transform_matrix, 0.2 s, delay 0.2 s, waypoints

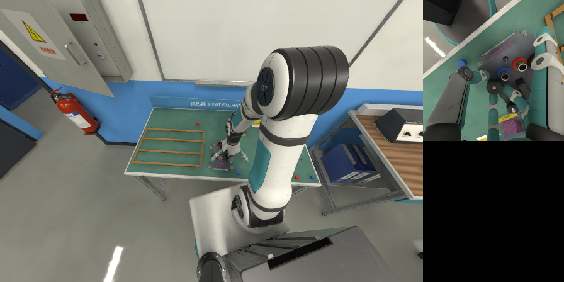R 376 -46 98, 0 0 -100, 95 -30 0, 35, tips 0 -26 146, 103 -33 137, 15 21 147, -15 20 147, -100 -33 139. Base. Camera 11 167 828, 56 -16 -82, -27 -96 0
matrix: 0.299 0.954 0.002 0.376 0.954 -0.299 0.001 -0.046 0.001 0.001 -1.000 0.098; gripper: 0.035; thumb: 0.000 -0.026 0.146; index: 0.103 -0.033 0.137; middle: 0.015 0.021 0.147; ring: -0.015 0.020 0.147; little: -0.100 -0.033 0.139
base: 0.000 0.000 0.000

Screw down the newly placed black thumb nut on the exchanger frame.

matrix: 0.305 0.952 0.003 0.377 0.952 -0.305 0.001 -0.046 0.002 0.002 -1.000 0.106; gripper: 0.036; thumb: 0.000 -0.025 0.146; index: 0.111 -0.036 0.131; middle: 0.015 0.022 0.147; ring: -0.016 0.021 0.147; little: -0.111 -0.036 0.131
